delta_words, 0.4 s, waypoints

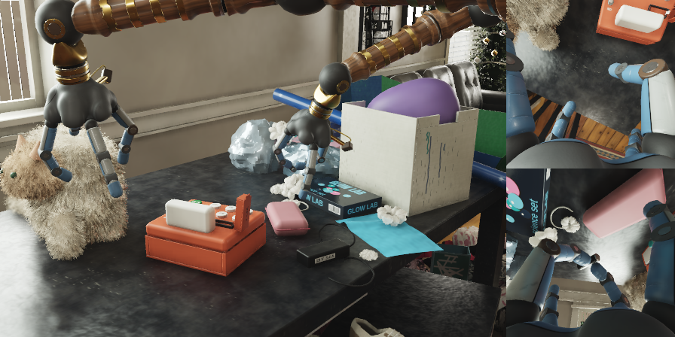R 106 421 1423, -35 90 27, -92 -27 -29, 7, tips 0 -13 162, 116 0 177, 0 13 162, -116 0 177. L -314 293 1017, 5 97 25, 86 -17 48, 90, tips 0 55 179, 145 0 159, 1 -55 178, -145 0 159. Camera 1329, 0 28 96, 100 0 0

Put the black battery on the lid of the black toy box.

R right 118 down 21 away 103 tipnear 3 cw 24 tipleft 4 close 7t500505497i500500500m499494496r500500500 L right 0 open 1t500500500i502500499m500500500r498500499
